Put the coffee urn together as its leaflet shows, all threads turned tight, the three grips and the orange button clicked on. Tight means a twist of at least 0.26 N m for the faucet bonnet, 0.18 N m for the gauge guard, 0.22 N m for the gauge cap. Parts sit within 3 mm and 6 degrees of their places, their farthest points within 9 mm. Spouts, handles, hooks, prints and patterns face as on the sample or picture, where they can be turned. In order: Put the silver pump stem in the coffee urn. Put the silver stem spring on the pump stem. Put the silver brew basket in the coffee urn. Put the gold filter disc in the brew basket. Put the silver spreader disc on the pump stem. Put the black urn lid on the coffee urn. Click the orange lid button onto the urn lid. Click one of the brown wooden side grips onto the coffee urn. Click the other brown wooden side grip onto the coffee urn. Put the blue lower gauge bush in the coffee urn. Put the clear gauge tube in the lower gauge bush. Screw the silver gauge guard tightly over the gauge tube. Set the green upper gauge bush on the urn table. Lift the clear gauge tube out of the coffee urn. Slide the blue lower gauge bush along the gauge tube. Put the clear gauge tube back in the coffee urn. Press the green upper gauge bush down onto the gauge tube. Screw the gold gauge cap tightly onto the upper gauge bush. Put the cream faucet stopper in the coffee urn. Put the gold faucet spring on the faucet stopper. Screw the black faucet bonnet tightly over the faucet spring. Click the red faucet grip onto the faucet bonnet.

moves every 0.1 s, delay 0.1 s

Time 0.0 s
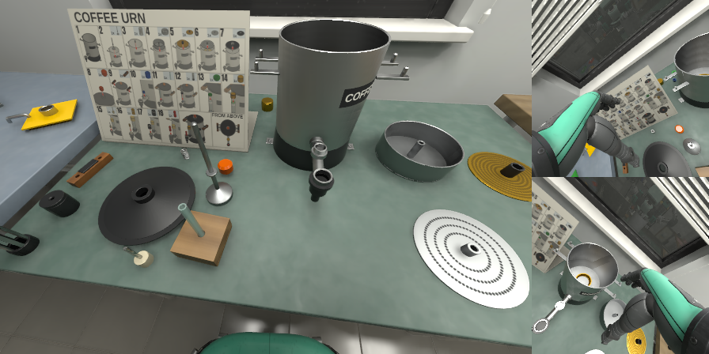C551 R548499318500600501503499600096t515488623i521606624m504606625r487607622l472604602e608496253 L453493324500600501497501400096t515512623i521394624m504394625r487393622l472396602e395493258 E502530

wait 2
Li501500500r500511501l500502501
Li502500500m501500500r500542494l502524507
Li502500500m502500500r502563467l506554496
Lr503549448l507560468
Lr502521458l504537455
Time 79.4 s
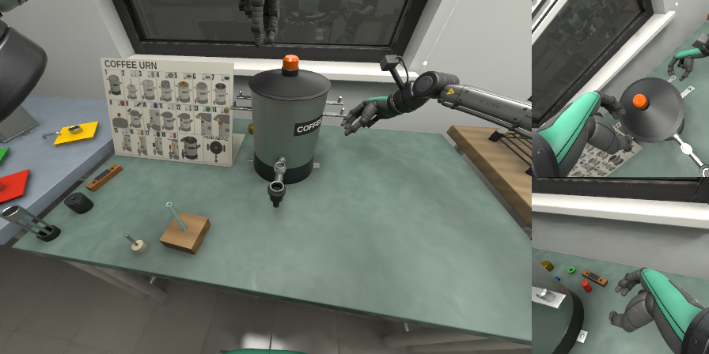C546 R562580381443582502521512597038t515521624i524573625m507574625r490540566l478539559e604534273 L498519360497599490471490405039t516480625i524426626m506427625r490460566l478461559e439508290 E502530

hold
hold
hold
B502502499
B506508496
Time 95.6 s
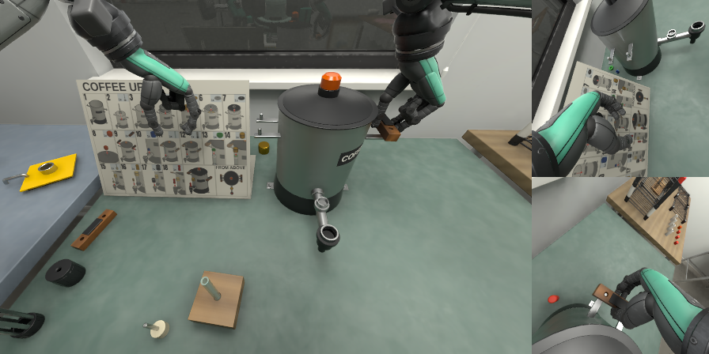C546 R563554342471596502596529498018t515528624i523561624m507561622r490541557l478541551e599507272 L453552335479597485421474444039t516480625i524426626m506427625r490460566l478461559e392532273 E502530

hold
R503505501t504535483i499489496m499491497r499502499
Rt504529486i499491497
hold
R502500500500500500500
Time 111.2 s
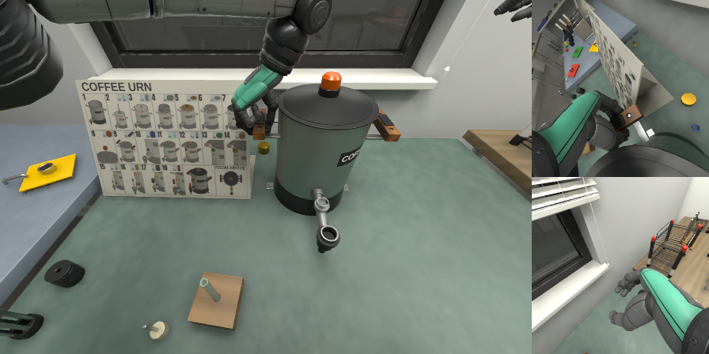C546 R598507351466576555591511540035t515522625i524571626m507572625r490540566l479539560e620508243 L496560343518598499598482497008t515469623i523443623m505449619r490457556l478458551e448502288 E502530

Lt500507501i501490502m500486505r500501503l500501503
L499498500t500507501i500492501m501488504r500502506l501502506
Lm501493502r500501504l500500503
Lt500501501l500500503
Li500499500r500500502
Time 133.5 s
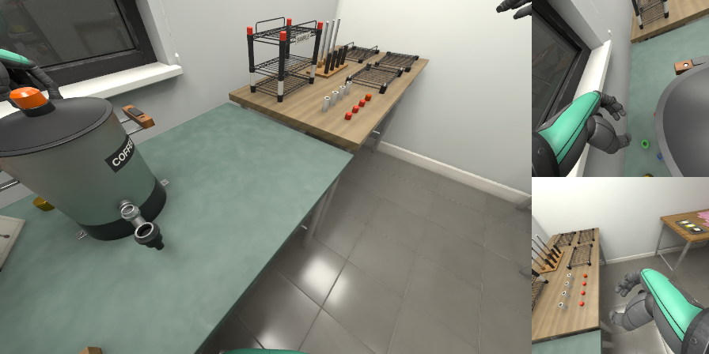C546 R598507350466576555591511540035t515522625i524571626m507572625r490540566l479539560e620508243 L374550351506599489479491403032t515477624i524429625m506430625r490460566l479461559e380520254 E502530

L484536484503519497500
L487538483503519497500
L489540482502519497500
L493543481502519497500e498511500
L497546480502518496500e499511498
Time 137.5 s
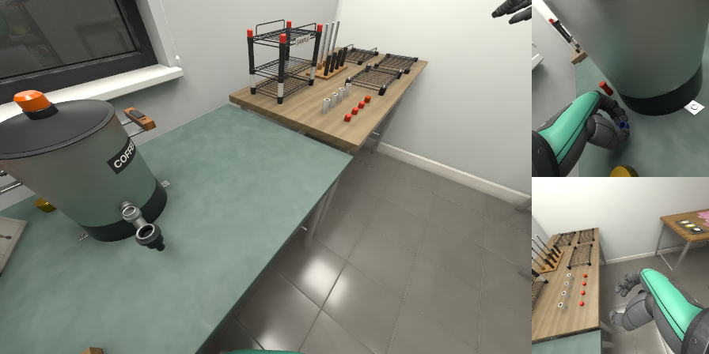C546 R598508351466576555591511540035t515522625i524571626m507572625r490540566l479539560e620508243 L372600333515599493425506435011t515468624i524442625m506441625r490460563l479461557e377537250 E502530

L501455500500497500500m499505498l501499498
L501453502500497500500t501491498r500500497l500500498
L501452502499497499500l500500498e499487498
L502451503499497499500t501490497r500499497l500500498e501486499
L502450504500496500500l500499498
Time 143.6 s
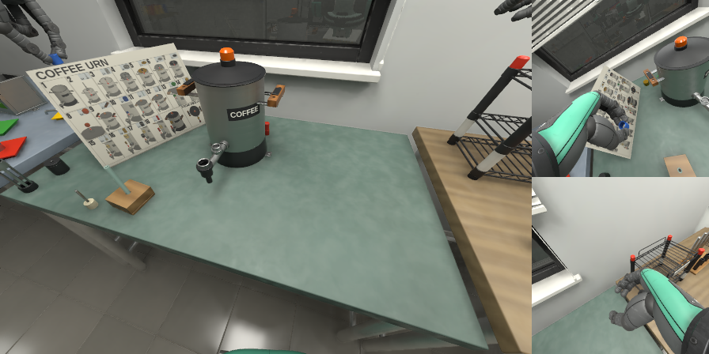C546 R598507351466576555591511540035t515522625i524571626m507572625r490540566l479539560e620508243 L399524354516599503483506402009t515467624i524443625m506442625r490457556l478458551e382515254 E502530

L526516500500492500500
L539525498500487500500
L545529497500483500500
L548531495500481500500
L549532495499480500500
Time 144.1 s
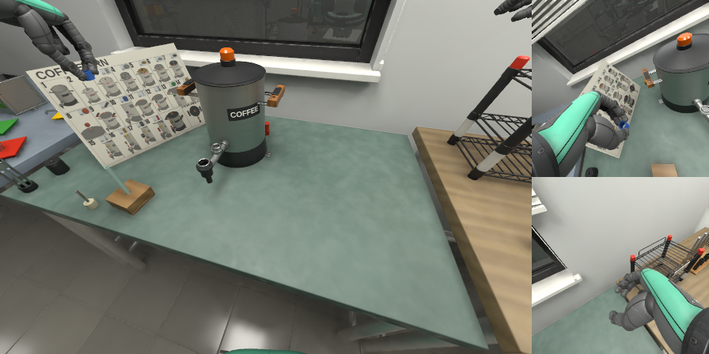C546 R598507351466576555591511540035t515522625i524571626m507572625r490540566l479539560e620508243 L412533354515599506499506400009t515467624i524443625m506442625r490457556l478458551e380518252 E502530

L549532495499480500500e507496512
L549532496500480500500e511492517
L548532497500480500500e516490523
L549532498500481500500e522490530
L549532500500481500500
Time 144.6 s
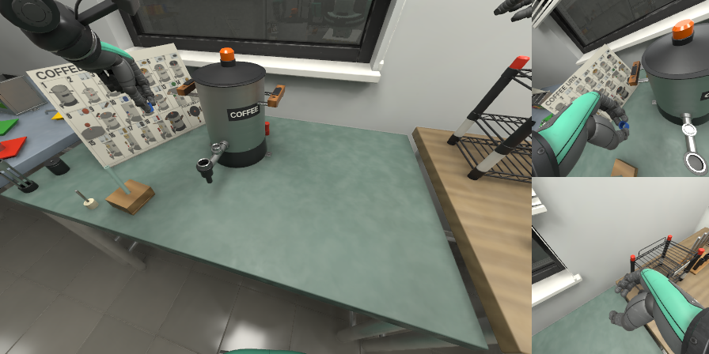C546 R598507351467576555591511540035t515522625i524571626m507572625r490540566l479539560e620508244 L437549352512599510533506406009t515467624i524443625m506442625r490457556l478458551e384516258 E502530

L549531501500481500500
L548533504500480500500
L545531506500481500500e546496539
L534526506500484500500e540499530
L521518504500488500500
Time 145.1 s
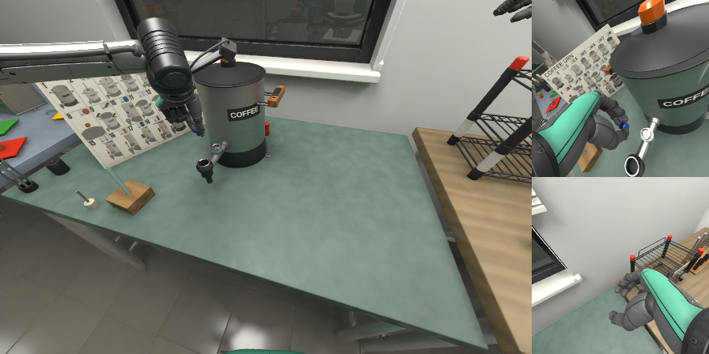C546 R598507351467576555591511540035t515522625i524571626m507572625r490540566l479539560e620508243 L460566353509599513562505421009t515467624i524443625m506442625r490457556l478458551e402513277 E502530

L508509502
L502503500500498500500
Lt502488497m500507497
hold
hold
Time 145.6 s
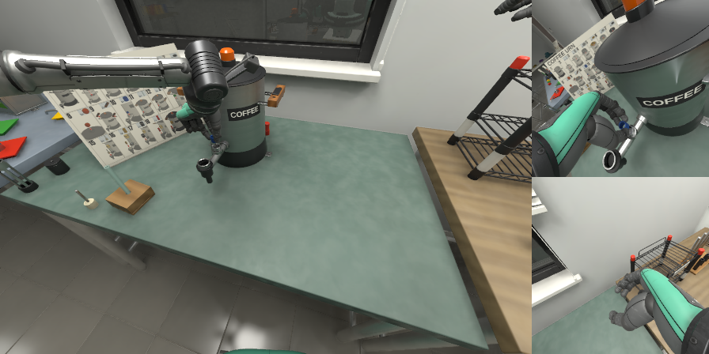C546 R598507351466576555591511540035t515522625i524571626m507572625r490540566l479539560e620508244 L466571354507599514570505429009t515467624i524443625m506442625r490457556l478458551e409514283 E502530

L501503499498500500500
L502507499496500501500
L502510499496500501500
L501511499
L499509500
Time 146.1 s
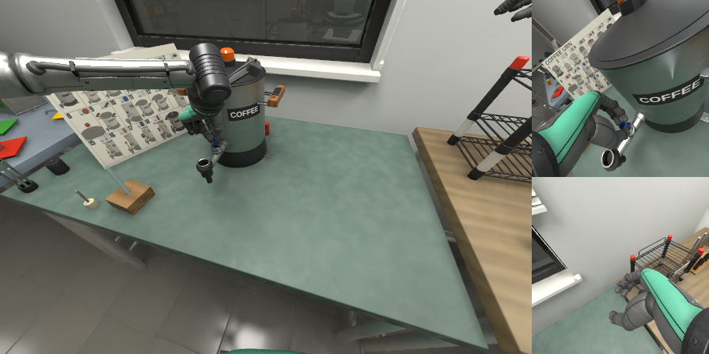C546 R598507351466576555591511540035t515522625i524571626m507572625r490540566l479539560e620508243 L467573354506599510570503429010t516467624i524443625m506442625r490457556l478458551e410514284 E502530

L499506500
hold
L500504500
hold
hold
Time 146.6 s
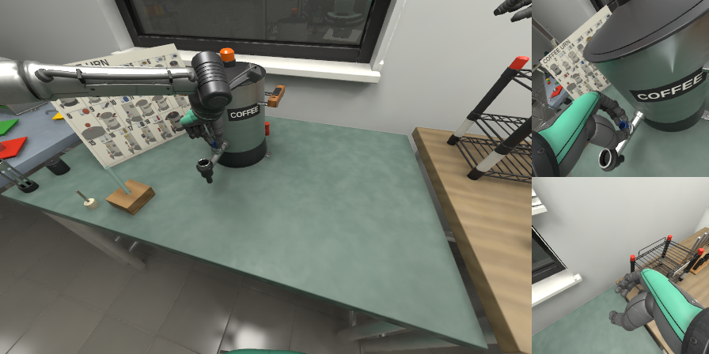C546 R598507351466576555591511540035t515522625i524571626m507572625r490540566l479539560e620508244 L466575354506599510570503429010t516468624i524444625m506443624r490457556l478458551e410516284 E502530

L500501500t500490497i499504499m500504499
L500500500t500497499i500501499m500501499
L500499501t500501500i500499500m500499500
Lt500501500i500499500
L500498500t500502500i500498500m500498500
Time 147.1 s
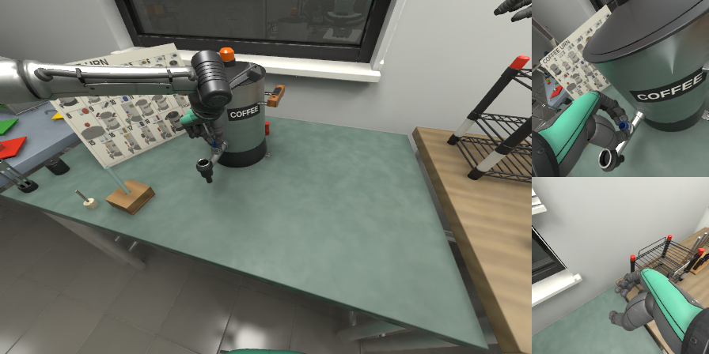C546 R598507351466576555591511540035t515522625i524571626m507572625r490540566l479539560e620508243 L466575354506599510570503429012t516469625i524443625m506442624r490457556l478458551e410515284 E502530

L500497500t500502500i500497500m500497500
L498491501t500504500i500496500m500496500
L496487503t500502500i500495500r500501502l500501501
L493490506i500496500m500497501r500503503l501503503
L491498508t500499500r500502506l500501504
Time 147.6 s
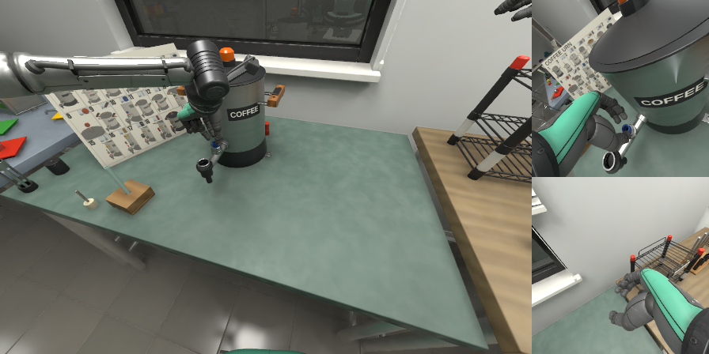C546 R598507351466576555591511540035t515522625i524571626m507572625r490540566l479539560e620508243 L465572355506599510570503429021t515473625i524437625m507437624r490458557l478459551e410515284 E502530

L493505507m500498501r500501504l500501503
L497509503r500500503l500499504
L500509500i500499500r500500502l501501504
L501508499r500500502e501501501
L500510499r500500502l500500501e500500500
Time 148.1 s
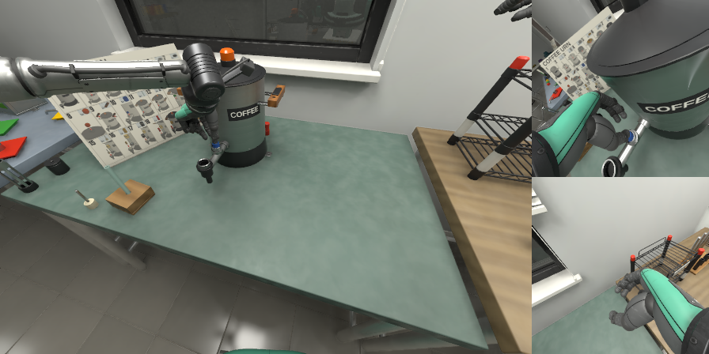C546 R598507351466576555591511540035t515522625i524571626m507572625r490540566l479539560e620508244 L463574357506599510570503429020t515470624i524435625m507435625r490460563l479461558e409516284 E502530

L500511500r500500502l500500501
Lt500503501
Lt500504501
hold
Lt500505501
hold
L500505500t500506501
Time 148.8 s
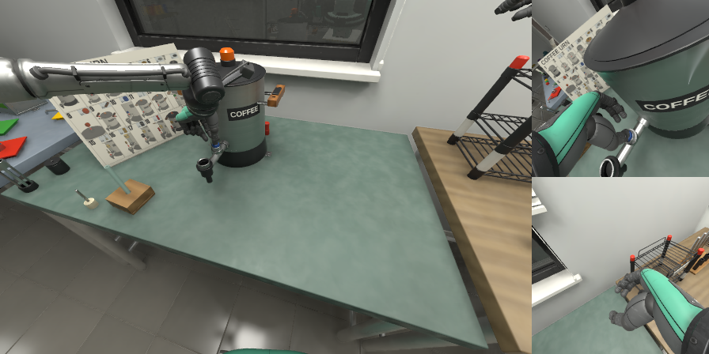C546 R598507351466576555591511540035t515522625i524571626m507572625r490540566l479539560e620508244 L463575357507599510570503429020t515470624i524435625m507435625r490460565l479461559e409516284 E502530

L501501500
L501493500t500506501
L501484500t500506501
L497480498501499500500t501508501i500498500m500497500r500500501
L487484494501497499500t500503500
L474490490502496498500t500499500
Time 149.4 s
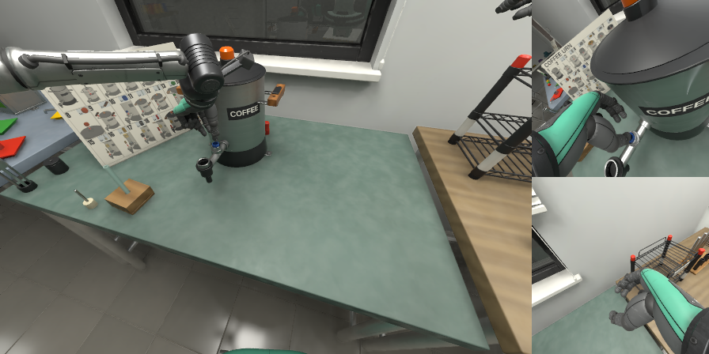C546 R598507351466576555591511540035t515522625i524571626m507572625r490540566l479539560e620508243 L463570357506599510570503429027t515476625i524434625m507434625r490460565l479461559e409514283 E502530

L461492486502496498500t500497499e469498478
L454492481503496498500e463501471
L451491478503495498500t500498500e461502464
L451491476503495497500
L452489475504495497500
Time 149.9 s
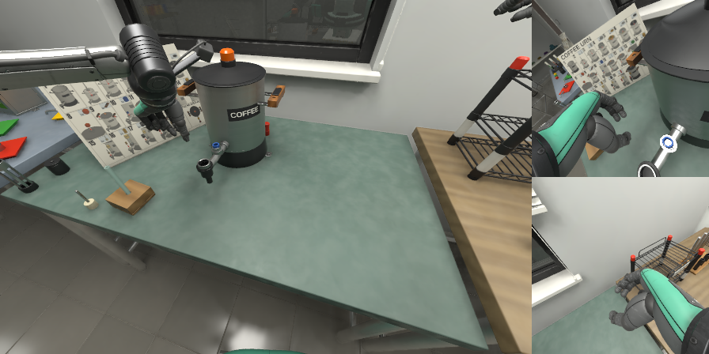C546 R598507351466576555591511540035t515522625i524571626m507572625r490540566l479539560e620508243 L444566350509598515575504434027t515475624i524433625m507432625r490460566l479461559e394514271 E502530

L453491473505495497500
L454495470505494497500
L455502470505493497500
L456510472505493497500
L462516477505493497500
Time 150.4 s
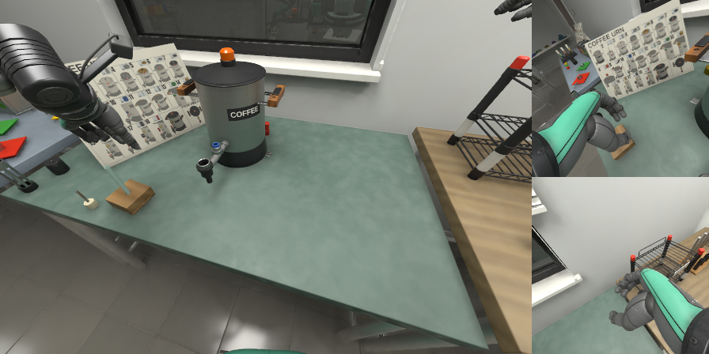C546 R598507351466576555591511540035t515522625i524571626m507572625r490540566l479539560e620508243 L421562336512596525582505442027t515474625i524433625m507432625r490460566l479461559e377523247 E502530

L471517484504494498500
L483513491502495499500
L493507497
hold
L500500500
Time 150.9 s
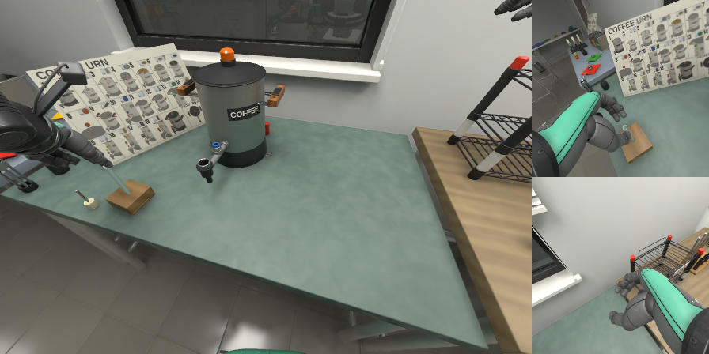C546 R598507351466576555591511540035t515522625i524571626m507572625r490540566l479539560e620508243 L408568329513594532587505450027t515474625i524433625m507432625r490460566l479461559e372531233 E502530

hold
Lt500497500i500502500m500503500
L499502501t500497499i499500500m500501499
L498506502t500492498i499502500m500503499r500499498l500500499
L498514502t499500500i500500501m499500500r500499500l500500501
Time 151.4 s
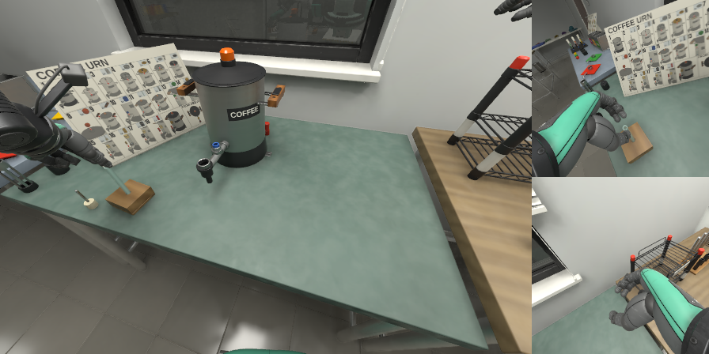C546 R598507351466576555591511540035t515522625i524571626m507572625r490540566l479539560e620508243 L408569330513594532587505450022t515471624i523434625m507434625r490460566l479461559e372531233 E502530

L499520500501500500500t500498500i500501500m500502500l501500500
L499521500t500502501i500501500m500501501r500500501
L500519499t500497501i500506500m500504501
L500511500500500500500i500505500m500504500
Lt500495500i500505500m500506500
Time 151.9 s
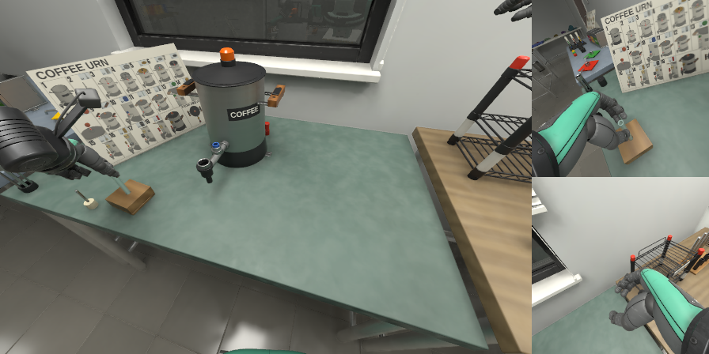C546 R598507351466576555591511540035t515522625i524571626m507572625r490540566l479539560e620508243 L408578330513594532587505450016t515469625i523438626m506437626r490459566l479461559e372532233 E502530

L500500500t500494500i500505500m500505500
Lt500494500i500505500m500505500
Lt500495500i500506500m500506500
Lt500500499i500506499m500501499
Lt500495499i500502500m500502499
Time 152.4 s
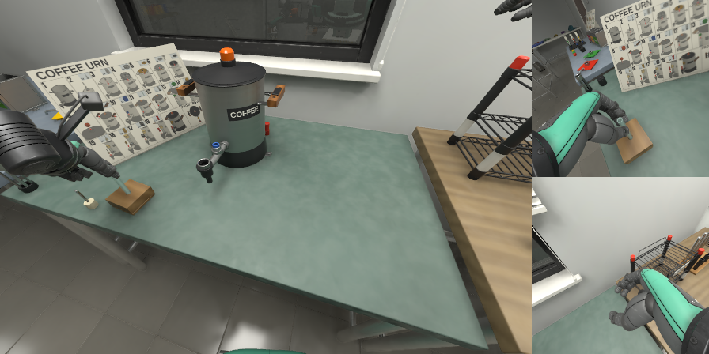C546 R598507351466576555591511540035t515522625i524571626m507572625r490540566l479539560e620508244 L408579330513594532587505450005t515464626i524445626m506443626r490459566l479461559e372532233 E502530

Lt500489497i499501499m500503498r500500499
Lt501485496i499503499m500506498r500500497l500500498
Lt501488496i499504498
Lt500490497r500500497l500500497
L500493500m499507497r500500497
